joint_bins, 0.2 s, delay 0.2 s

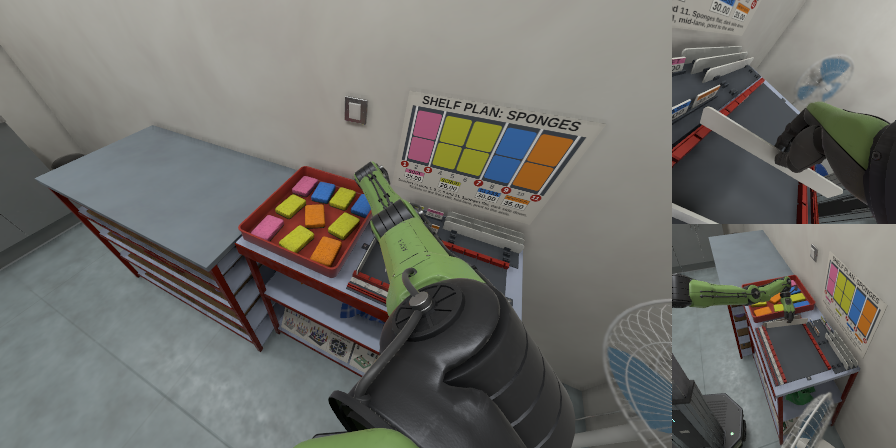R joints 40 45 28 -114 120, 313 -617 98, -19 11 -98, -96 -23 16, 0, tips 15 39 124, 24 52 125, 6 53 125, -10 43 55. Torso joints 822. Base. Head -49 46. Camera 104 -61 723, 46 -52 -72, -75 -66 0

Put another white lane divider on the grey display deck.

122 126 135 129 135 0 128 128 128 128 128 128 128 128 128 128 128 128 128 128 128 128 128 128
